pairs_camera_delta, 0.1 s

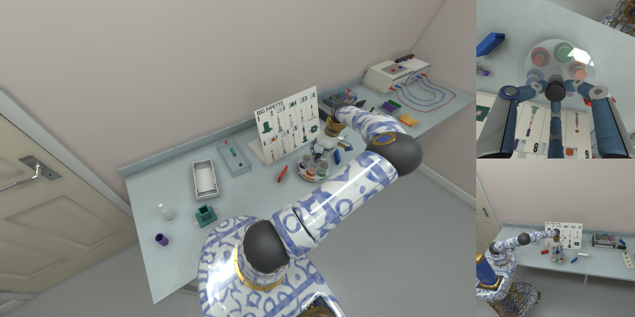R 384 -14 865, 1 62 78, -95 25 -18, 28, tips 0 -23 146, 20 11 146, -18 11 146. Base. Camera 1597, 0 -62 -78

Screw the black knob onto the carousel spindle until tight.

position x=+0 y=+0 z=+0 rotation rx=+0.0 ry=+9.1 rz=+11.5 grip=-16 thumb thumb_x=+0 thumb_y=+24 thumb_z=-13 index index_x=-29 index_y=-16 index_z=-19 middle middle_x=+28 middle_y=-17 middle_z=-20 | base forward=+0 left=+0 turn_left=+0.0
